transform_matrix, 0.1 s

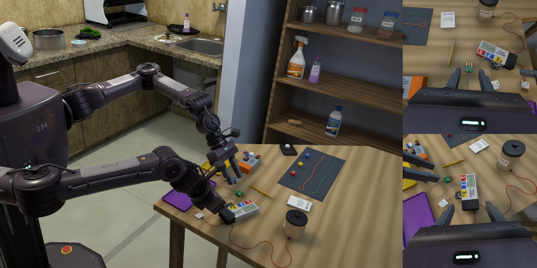R 643 233 65, 35 57 -74, 85 -52 0, 75. L 615 388 61, 62 -10 -78, -16 -99 0, 42. Camera 913 -496 754, -39 78 -50, 88 47 6
right matrix: 0.389 0.853 0.347 0.643 0.635 -0.521 0.570 0.233 0.667 -0.002 -0.745 0.065; gripper: 0.075
left matrix: 0.770 -0.164 0.617 0.615 -0.127 -0.987 -0.104 0.388 0.626 0.002 -0.780 0.061; gripper: 0.042

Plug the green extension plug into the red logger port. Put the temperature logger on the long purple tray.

right matrix: 0.389 0.852 0.350 0.645 0.635 -0.523 0.568 0.237 0.667 0.001 -0.745 0.064
left matrix: 0.765 -0.170 0.621 0.615 -0.131 -0.985 -0.108 0.389 0.631 0.001 -0.776 0.061
